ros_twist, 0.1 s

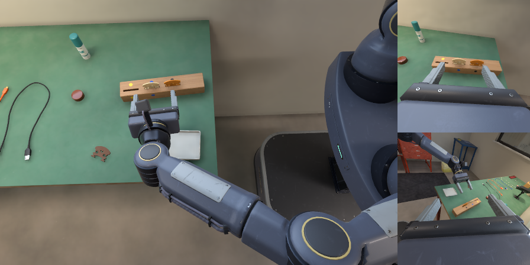R 435 -283 306, 59 73 -34, 80 -48 37, 110. L 660 -83 106, 10 -90 -42, -99 -10 -2, 85. Camera 546 247 694, 0 -36 -93, -100 3 -1

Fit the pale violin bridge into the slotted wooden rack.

right_twist: {linear: {x: 0.000, y: 0.000, z: 0.000}, angular: {x: 0.00, y: 0.00, z: 0.00}}
right_gripper: {position: 0.110}
left_twist: {linear: {x: -0.011, y: 0.045, z: 0.042}, angular: {x: 0.00, y: 0.00, z: 0.00}}
left_gripper: {position: 0.085}
